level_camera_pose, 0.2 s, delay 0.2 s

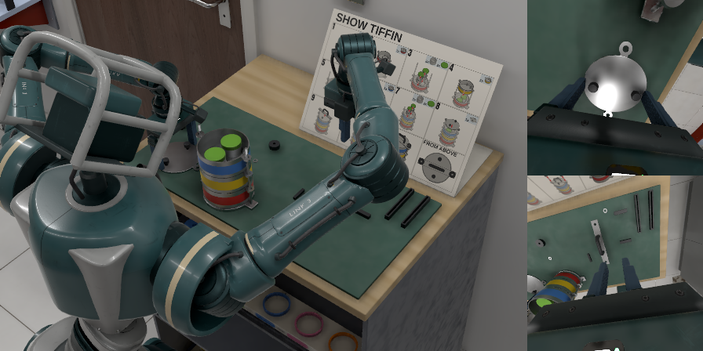R 124 979 1158, 0 100 0, 77 0 -63, 26. L -271 1150 1340, 0 100 0, -64 0 -77, 100. Base. Camera 1177, -4 68 73, 100 6 0
R531745539500600500577500437026 L432787585500600500436500423100 B500500500

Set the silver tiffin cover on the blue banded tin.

L432787585500600500436500423073
